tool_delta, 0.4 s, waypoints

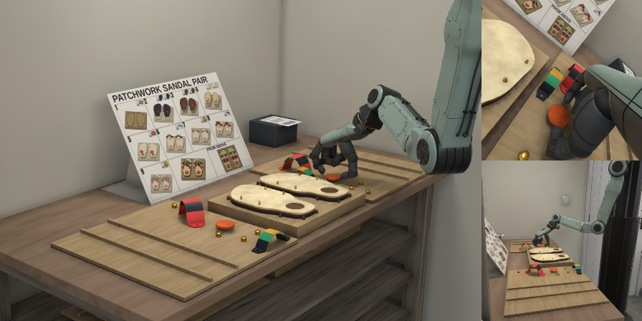R 260 648 1982, -2 100 3, -78 -3 63, 32, tips 21 21 132, 21 92 134, 8 52 90, -13 48 80. Base. Camera 673, 0 29 96, 100 -1 0

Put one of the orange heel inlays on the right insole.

R501500508500500500498t500502497i500498497m500500500r500500500 B500500500
